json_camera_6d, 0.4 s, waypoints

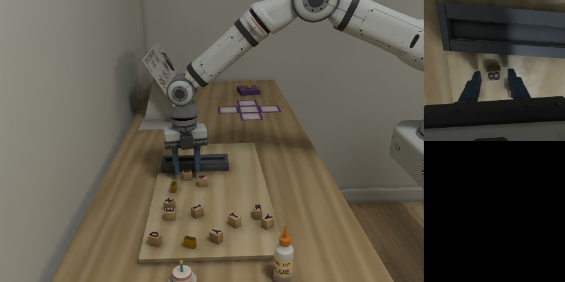R -68 75 1068, 3 92 40, 98 -10 16, 44. Base. Camera 543, -2 -92 -40
{"arm": {"position": [-0.068, 0.075, 1.068], "rotation": [-0.182, -0.389, 0.903, 0.983, -0.099, 0.155], "gripper": 0.044}, "base": [0.000, 0.000, 0.000]}

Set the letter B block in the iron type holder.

{"arm": {"position": [-0.068, 0.084, 1.072], "rotation": [-0.182, -0.389, 0.903, 0.983, -0.098, 0.156], "gripper": 0.044}, "base": [0.000, 0.000, 0.000]}
